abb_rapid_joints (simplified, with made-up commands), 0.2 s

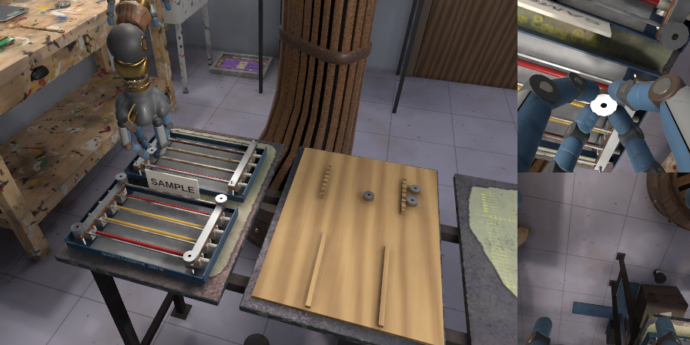R joints 84 65 -101 133 64 -100 -41, 462 -354 237, 0 0 -100, 0 100 0, 195, tips 0 -110 179, 109 0 179, 0 109 179, -109 0 179. L joints -36 86 125 79 -94 -55 144, 743 212 101, 0 1 -100, 99 12 0, 20, tips 0 20 179, 20 0 178, 0 -20 179, -20 0 178. Torso joints 492. Camera 1049 1027 730, -48 -59 -65, -77 63 -1
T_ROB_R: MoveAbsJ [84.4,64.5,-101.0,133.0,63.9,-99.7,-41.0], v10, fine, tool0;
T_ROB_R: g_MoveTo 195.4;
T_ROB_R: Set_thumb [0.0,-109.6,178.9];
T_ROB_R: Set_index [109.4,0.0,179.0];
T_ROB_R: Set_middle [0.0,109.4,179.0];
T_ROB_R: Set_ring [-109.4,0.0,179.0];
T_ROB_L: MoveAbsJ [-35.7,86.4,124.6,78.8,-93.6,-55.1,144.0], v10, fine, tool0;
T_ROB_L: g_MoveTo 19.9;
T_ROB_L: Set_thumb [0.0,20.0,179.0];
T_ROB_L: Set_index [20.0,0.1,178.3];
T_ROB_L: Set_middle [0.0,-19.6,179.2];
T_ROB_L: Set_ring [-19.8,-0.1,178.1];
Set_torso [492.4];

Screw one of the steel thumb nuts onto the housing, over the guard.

T_ROB_R: MoveAbsJ [84.3,64.6,-100.7,133.2,64.1,-99.8,-40.9], v10, fine, tool0;
T_ROB_L: MoveAbsJ [-35.4,85.2,123.8,73.0,-95.4,-56.1,150.8], v200, fine, tool0;
T_ROB_L: g_MoveTo 5.3;
T_ROB_L: Set_thumb [0.0,5.1,171.1];
T_ROB_L: Set_index [1.0,1.5,167.3];
T_ROB_L: Set_middle [1.3,2.4,167.1];
T_ROB_L: Set_ring [-0.7,0.1,167.6];
Set_torso [489.9];
